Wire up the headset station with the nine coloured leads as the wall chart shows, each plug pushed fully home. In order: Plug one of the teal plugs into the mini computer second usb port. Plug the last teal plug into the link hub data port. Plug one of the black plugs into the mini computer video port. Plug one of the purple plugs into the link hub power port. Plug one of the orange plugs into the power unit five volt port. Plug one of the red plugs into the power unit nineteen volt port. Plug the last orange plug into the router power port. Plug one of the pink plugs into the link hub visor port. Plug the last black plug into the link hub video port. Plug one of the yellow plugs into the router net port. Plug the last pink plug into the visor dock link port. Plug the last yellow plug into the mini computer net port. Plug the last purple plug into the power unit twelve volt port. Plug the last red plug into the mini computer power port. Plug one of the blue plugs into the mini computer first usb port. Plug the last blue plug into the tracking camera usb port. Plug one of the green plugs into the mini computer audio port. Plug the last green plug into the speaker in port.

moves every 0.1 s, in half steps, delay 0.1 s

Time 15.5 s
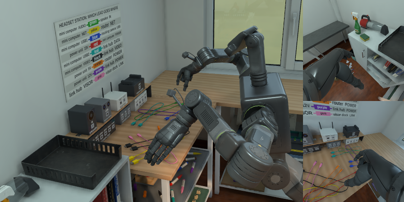C523 R529664694463592486466500594049t515501625i515586620m506544575r490540567l479539560e614638724 L497661523471591528569500572096t515512623i521394624m504394625r487393622l472396602e558637458

R513554593505488490500t500510487i501489489
R521556598505486488500t500511484i501490495
R527556596507486486500t500511488i501490499
R529556594507484486500t501512494i501489500e553554482
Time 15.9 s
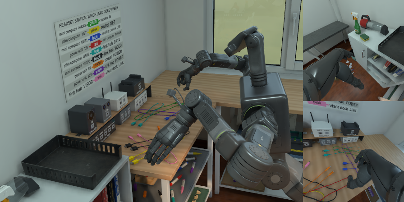C523 R531675712471595486458501591029t516514610i517572608m506544575r490540567l479539560e626650723 L497661524471591528569500572096t515512623i521394624m504394625r487393622l472396602e558637458

R531556593509484487500t502510498i501495500e547544483
R531556593509484489500t502510499i501495500e539536483
R535558593509486487500t501507500e539532483
R531552589507490490500t500506500
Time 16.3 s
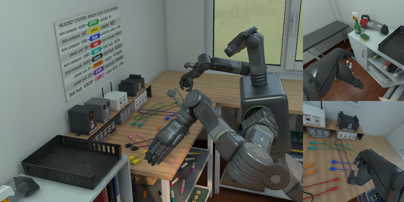C523 R539689733482598489447500585011t518528606i518563608m506544574r490540567l479539560e637660719 L497661524471591528569499572096t515512623i521394624m504394625r487393622l472396602e558637458

R530548582504492494500t500500499i501494498m500500499r500500499l500500499
R527544568502496496500t500496500i499500500m500499500 L500502498
R522534556502498498500t500501500i499501500
R511520535t501508497i501494497m500500499r500500499l500500499
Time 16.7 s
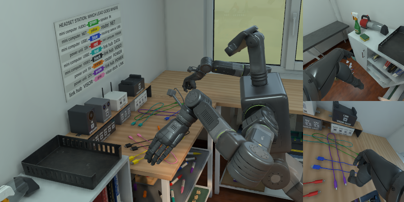C523 R544697748486598490444501583010t517528606i518562607m506543574r490540566l479539559e642662717 L497661524471591528569500572096t515512623i521394624m504394625r487393622l472396602e558637458

R505508514t499500500i500501500m500500499
Rt500499500m500501500r500500501l500500501
Rt500498502m500500501
hold
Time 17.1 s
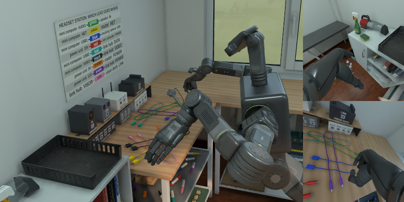C523 R545699750486599490444500583007t517530606i518562607m506544574r490540566l478539559e642662717 L497661524471591528569500572096t515512623i521394624m504394625r487393622l472396602e558637458

Rt500501500
hold
R496498500
Re494504502
R496498500
hold
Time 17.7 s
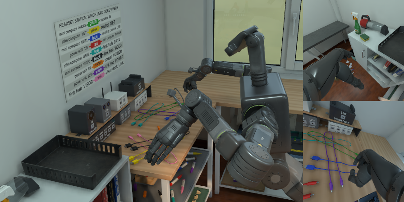C523 R544699750486599490444500583007t518531606i518562607m506543574r490540567l478539560e642662717 L497661524471591528569500572096t515512623i521394624m504394625r487393622l472396602e558637458

R500498500
hold
B500499502
B500496509
B500490522
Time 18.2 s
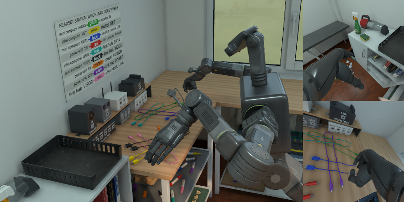C523 R544698750486599490444500583007t518531606i518562607m506543574r490540567l478539560e641663717 L497661523471591528569500573096t515512623i521394624m504394625r487393622l472396602e558637458

B500483537
B500477551
B501472561
B502468569
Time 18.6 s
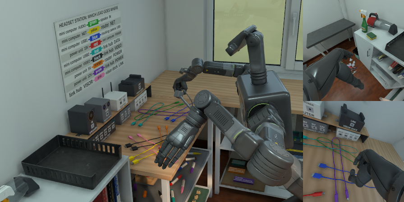C523 R527698748487599489435500576007t518531606i518562607m506543574r490540567l478539560e630663725 L506661518468591525560500580096t515512623i521394624m504394625r487393622l472396602e572637459

B502466575
B502465578
B502465577
B501467572
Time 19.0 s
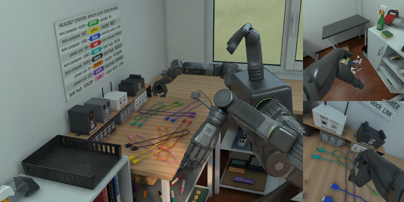C523 R492699739490599486418500558007t518531606i518562607m506543574r490540567l478539560e594663743 L528661511463591516539500592096t515512623i521394624m504394625r487393622l472396602e608637470

B501469567
B501474558
B501479547
L498502496500500500500 B500485533
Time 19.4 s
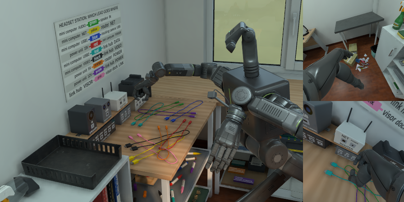C523 R468699728493598484410500543007t518531606i518562607m506543574r490540567l478539560e569663748 L543661509460591509522500597096t515512623i521394624m504394625r487393622l472396602e629637483

B500491519
L502500496
hold
hold
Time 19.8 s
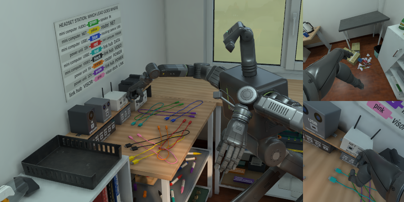C523 R464699725493599484408500540007t518531606i518562607m506543574r490540567l478539560e564663749 L546661508460591508519500598096t515512623i521394624m504394625r487393622l472396602e633637486

hold
hold
R496516494
R493534485500502500500
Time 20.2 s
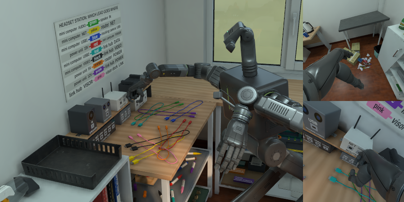C523 R464699724493598484408500540007t518531606i518562607m506543574r490540567l478539560e564662749 L546661508460591508519500598096t515512623i521394624m504394625r487393622l472396602e633637485

R493554485500504500500
R497564490500506500500
R498572496500506500500e494484502 L500500498
R500572496502506500500e486474501
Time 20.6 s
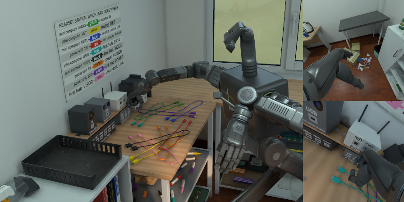C523 R463712722493599484410500543007t518531606i518562607m506543574r490540567l478539560e562660749 L546661508460591508519500598096t515512623i521394624m504394625r487393622l472396602e633637485

R500566498e484470501
R500558496500504500500e478474498
R500548498e480478499
R498538498e484482499
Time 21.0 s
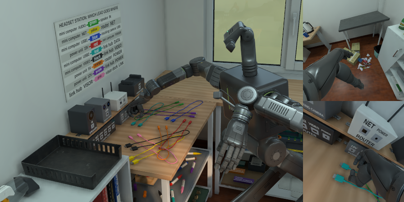C523 R463724722493599485411501545007t518531606i518562607m506543574r490540567l478539560e558655749 L546661508460591508519500598096t515512623i521394624m504394625r487393622l472396602e633637486

R498528496e486486499
R498522494e484490497
R498514494e488492497
R498508496e490494499
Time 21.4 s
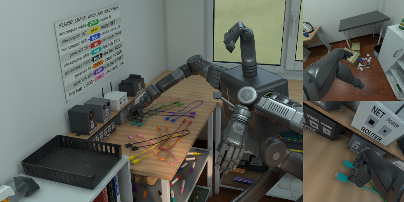C523 R463729721493599485411501545007t518531606i518562607m506543574r490540567l478539560e555653748 L546661508460591508519500598096t515512623i521394624m504394625r487393622l472396602e633637486

hold
hold
hold
Rt500502500i500498500
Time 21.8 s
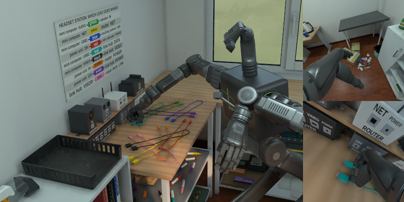C523 R463730721493599485411501545006t517531606i518563607m506543574r490540567l478539560e555652748 L546661508460591508519500598096t515512623i521394624m504394625r487393622l472396602e633637486

Rt500505500i500496500
Ri500496500
Ri500495500
Ri500495500
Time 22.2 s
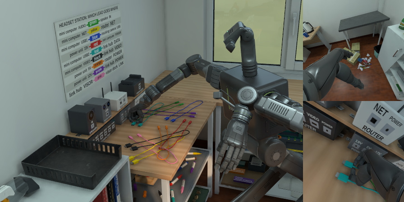C523 R463730721493599485411501545001t517535606i518559608m506543574r490540567l478539560e555652748 L546661508460591508519500598096t515512623i521394624m504394625r487393622l472396602e633637486

Rt500497500i500499500
Rt501509494i502490494m500500499r500500498l501500499
Rt503521486i504481486m500500497r500500497l501500497
Rt504528479i506475479
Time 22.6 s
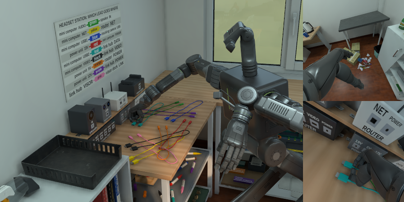C523 R463730721493599485411501545000t518538605i519554606m506543573r490540565l479539559e555652748 L546661508460591508519500598096t515512623i521394624m504394625r487393622l472396602e633637486

Ri506477481m500500497r500500497
Rt504523484i505479484m500500497r500500497l501500498
Rt503519487i504481487m500500497l501500498
Rt502516491i503483490m500500497r500500497l500500498
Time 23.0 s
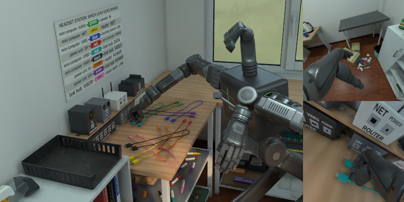C523 R463730721493599485411500545000t518540605i519554607m506543569r491540562l480539556e555652748 L546661508460591508519500598096t515512623i521394624m504394625r487393622l472396602e633637486

Rt502513493i503486492m500500497r500500497l500500498
Rm500500497l500500498
Rt502514492i503486491m500500497r499501497l500501498
R500496500
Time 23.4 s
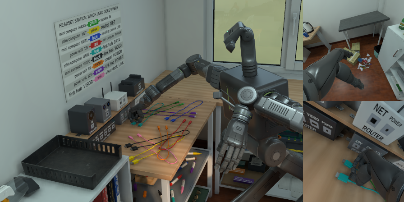C523 R463730721493599485411500545000t518539606i519554608m506543565r491540559l479540553e555652748 L546661508460591508519500598096t515512623i521394624m504394625r487393622l472396602e633637486

R500492500m500501498l500501498
R500482500
R500472498m500501498r500501499l500501499
R498462496500502502500
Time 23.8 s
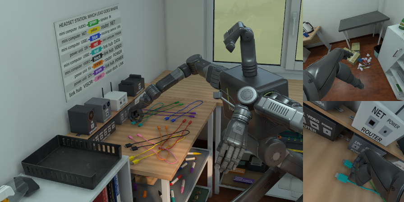C523 R463727721493599485411500545000t518539606i519554608m506544563r490541557l478541551e556652749 L546661508460591508519500598096t515512623i521394624m504394625r487393622l472396602e633637486

R499454490500506502500
R498448478498516502500r500502499
R495452464496526502500
R492462451496534502500
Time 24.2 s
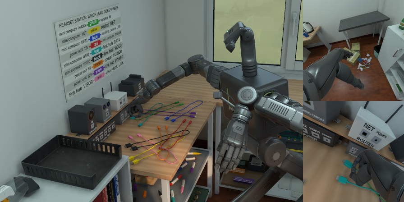C523 R462718717490598484416500554000t518539606i519554608m506545562r490543556l478542551e556652749 L546661508460591508519500598096t515512623i521394624m504394625r487393622l472396602e633637486

R488474447496538504500t503517489i504483488
R488484445496540504500t503520486i505481485
R490492449496542504500t503523484i505479483
R490494451496542504500t504525481i506476480
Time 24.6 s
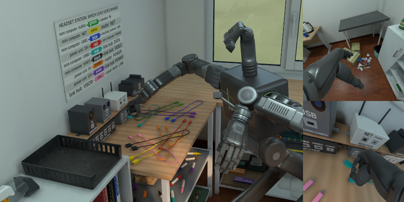C523 R460714708484597485431500572000t518539606i519553608m506545562r490543556l478542551e548650746 L546661508460591508519500598096t515512623i521394624m504394625r487393622l472396602e633637486

R489496453496542506500t505527478i507474477
R489500453496540506500t505527478
R489502453496542506500t504524482i506477481m500501499r500501499l500501499
R487502455496542506500t503520485i505479484m500501498r500501498l500501498e429484451
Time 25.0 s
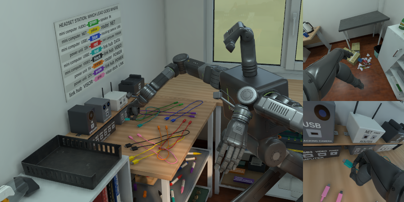C523 R458714698475596488457501590000t517540606i519554608m506545562r490543556l478542551e531647737 L546661508460591508519500598096t515512623i521394624m504394625r487393622l472396602e633637486

R487504457498542506500t503517489i504483488
R487504457498540506500t502515491i503485490
R489506457498540506500m500500501r499500500l500500501
R487508457500542506500t503516489i504483488r499500501
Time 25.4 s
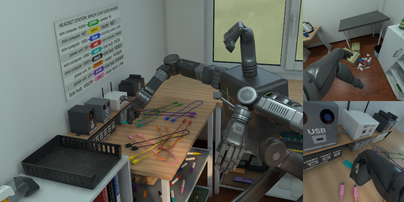C523 R455715690469595494484501599000t517540607i519554609m506546561r490544554l478543550e518645726 L546661508460591508519500598096t515512623i521394624m504394625r487393622l472396602e633637486

R485508457500542506500t503519486i504481485m500500502
R483510455500540506500t504522484i505478483l501499501
R481512454500540506500l501499500
R477516454502542506500t503518488i504482487m500500499
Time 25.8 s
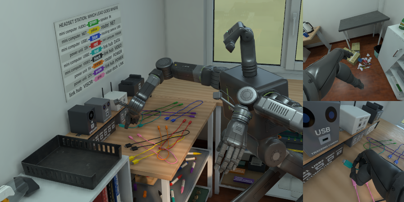C523 R451718681464593503512501599000t517540607i519554609m506546562r489544555l478542551e508647713 L546662508460591508519500598096t515512623i521394624m504394625r487393622l472396602e633637486

R471518454502542506500t503517489i504483488l500500499
R465522453502538506500t503519486i504481485
R457528459500530506500t504522484i505478483m500500501
R454530469500522504500t504525481i506476480l501500501
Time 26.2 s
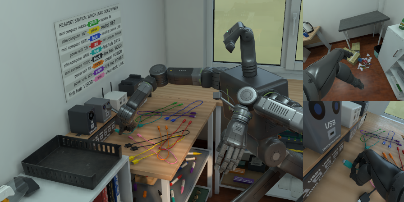C523 R444723672463592514538501593000t517539607i519554609m506546561r489544555l477542550e500652696 L546662508460591508519500598096t515512623i521394624m504394625r487393622l472396602e633637486

R457526487t505527478i506474477
R466516501
R477508506500500502500t505525480i506476479
R490500505t504522483i505478482
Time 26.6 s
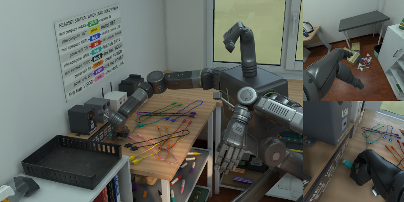C523 R437727671463592516542501591000t517540607i519554609m506546562r489544555l478542551e498655687 L546662508460591508519500598096t515512623i521394624m504394625r487393622l472396602e633637486

R496498502t503518487i504481486m500500499r500500499l500500499
Rt502515490i503484489
hold
Rl501500501
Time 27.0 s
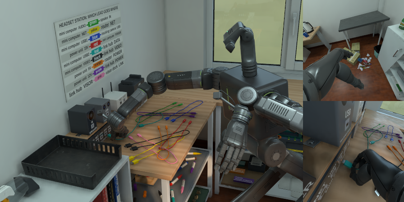C523 R436727671463591516542502591000t517539607i519554609m506546562r490544555l478542550e498656687 L546662508460591508519500598096t515512623i521394624m504394625r487393622l472396602e633637486

R502498502
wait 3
R502498502
R504498504
hold
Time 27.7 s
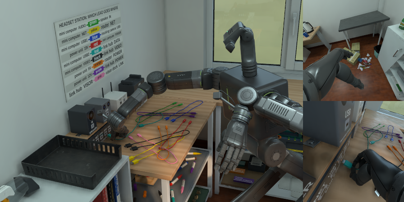C523 R436727671463591516542502591000t517539607i519554609m506546562r490544555l478542551e498656687 L546662508460591508519500598096t515512623i521394624m504394625r487393622l472396602e633637486

hold
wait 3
R498496500
R494494502
R494494502
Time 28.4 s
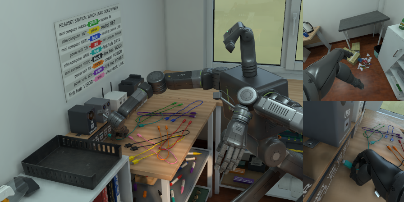C523 R436727671463591516542502591000t517539607i519554609m506546562r490544555l478542551e498655687 L546662508460591508519500598096t515512623i521394624m504394625r487393622l472396602e633637486

R494496502
R496498502
R496498504
R494498506
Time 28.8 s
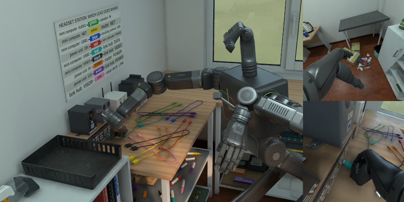C523 R435726672463591516542502591000t517539607i519554609m506546562r490544555l478542551e498655687 L546662508460591508519500598096t515512623i521394624m504394625r487393622l472396602e633637486

R494498506
R496492504
R498484506500498502500t503518488i504481486m500500501r500500501
R498478506t504521485i505479483
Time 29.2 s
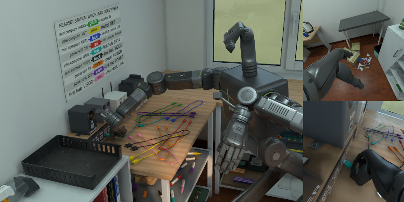C523 R434726672463592516542501591000t517540607i519554609m506546562r490544555l478542551e498655687 L546662508460591508519500598096t515512623i521394624m504394625r487393622l472396602e633637486

R496474506t505524482i506477480
R496472506502498502500t506526479i507475477
R493472508t507528476i508473474
Rt507529474i508472472
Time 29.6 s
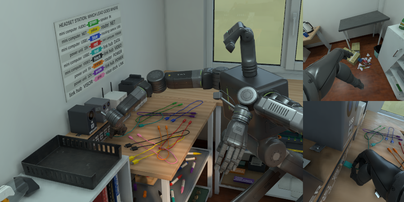C523 R434723672463592515541501591000t516540607i519554610m506545562r490544556l478542551e498654688 L546662508460591508519500598096t515512623i521394624m504394625r487393622l472396602e633637486

R491486507
Rt507528475
hold
hold
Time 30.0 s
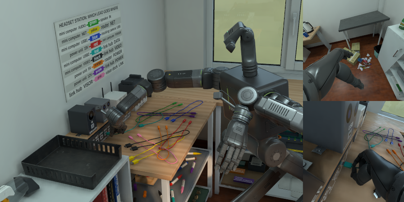C523 R434721672463591516540501592000t515542606i518556610m506546562r490544556l478542551e498653688 L546662508460591508519500598096t515512623i521394624m504394625r487393622l472396602e633637486

hold
hold
R490494505500498504500
R486496505502498506500
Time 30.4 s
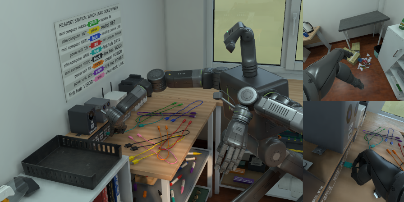C523 R434721672463591516540501591000t515542606i518557610m506546562r490544556l478542551e498653688 L546662508460591508519500598096t515512623i521394624m504394625r487393622l472396602e633637486

R483496507501498508500
R481496509501498508500
R481496513501498508500
R479494514
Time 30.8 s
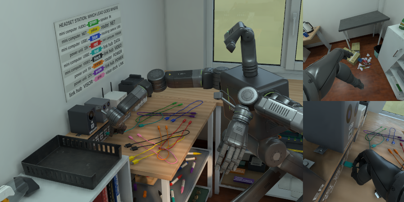C523 R433721672460590516539502592000t515544605i518558610m506546562r490544556l478542551e498653688 L547662508460591508519500598096t515512623i521394624m504394625r487393622l472396602e633637486

hold
R483494511
hold
hold
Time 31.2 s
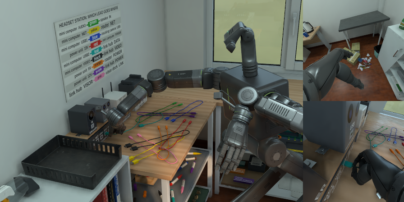C523 R432722672459590516539502592000t515544605i518558610m506546562r490544556l478542551e498653688 L547662508460591508519500598096t515512623i521394624m504394625r487393622l472396602e633637485

hold
hold
hold
hold
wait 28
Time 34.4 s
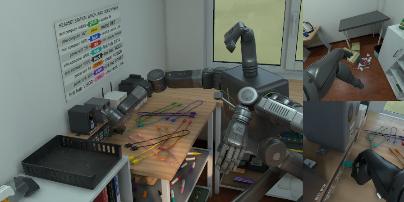C523 R432722672459590516539502592000t515544605i518558610m506546562r490544556l478542551e498653688 L546662508460591508519500598096t515512623i521394624m504394625r487393622l472396602e633637485

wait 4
R496494506500500502500
R502498500500500500500t508524478i508469474
R504498500t506518486i506474481m500499503r500499501l500499501
R504498500t504502496i503490493m500499506r500498506l501499503
Rt502490502i500503498m500498508l501497506
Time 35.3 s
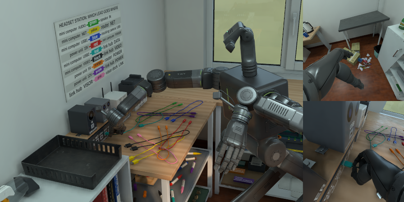C523 R433722672459590516539502592000t515543606i518558610m506545564r490543557l478541551e498653688 L546662508460591508519500598096t515512623i521394624m504394625r487393622l472396602e633637486

Rt502488502i499505498m500500506r500499504l501498507
Rt501488503i498506499m500500506r500500502
Rt500494500m500500504r500500502
Rt500499499i500501500m500500502
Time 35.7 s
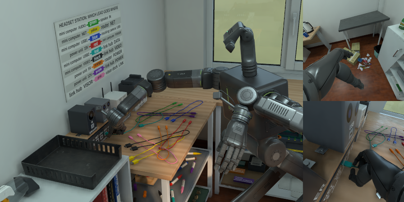C523 R433722672459590516539502592007t518531607i518562608m506544572r490542562l479539558e498653688 L546662508460591508519500598096t515512623i521394624m504394625r487393622l472396602e633637486

Ri500499500m500500501r500500502l500500501
R506490500t500501500
R510480499
R519466493r500499501e501476510
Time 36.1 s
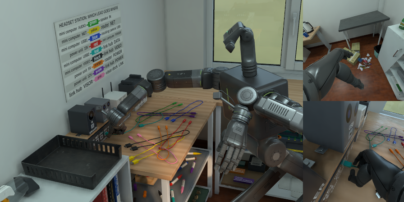C523 R433721672459590516539502592007t518531606i518562608m506544574r490541564l478539560e498653688 L546662508460591508519500598096t515512623i521394624m504394625r487393622l472396602e633637486

R529460490
R544458495500496498500r500499501
R558462506498490496500
R568468527498480494500
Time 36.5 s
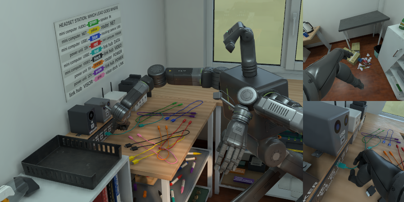C523 R441713671459590514536501593006t518532607i518562608m506544574r490540566l478539560e500647696 L546662508460591508519500598096t515512623i521394624m504394625r487393622l472396602e633637486

R571474543497470490500
R568482553497466488500
R558488552497464488500
R552492552499466486500
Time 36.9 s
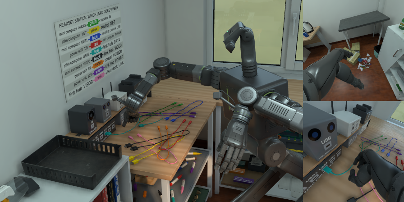C523 R455709680463593504515502599006t518532607i518562608m506544574r490540566l478539560e509643714 L546661508460591508519500598096t515512623i521394624m504394625r487393622l472396602e633637486

R548492554501464486500
R546494554501464488500
R546498556501464488500
R544500555503466488500
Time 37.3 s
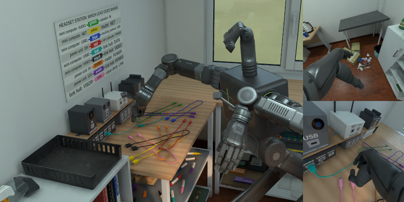C523 R464709690472596496490501600006t518532607i518562608m506544574r490540566l478539560e521644729 L546662508460591508519500598096t515512623i521394624m504394625r487393622l472396602e633637486

R544502559503466488500
R547506564503466488500
R549508568505466488500
R549516568505472490500
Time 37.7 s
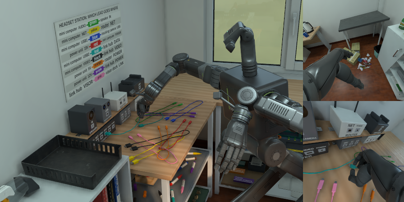C523 R473710702481598493467500594006t518532607i518562608m506544574r490540566l478539560e539648742 L546661508460591508519500598096t515512623i521394624m504394625r487393622l472396602e633637486

R545524564504478494500
R534530551502488496500
R520530532
R507520515
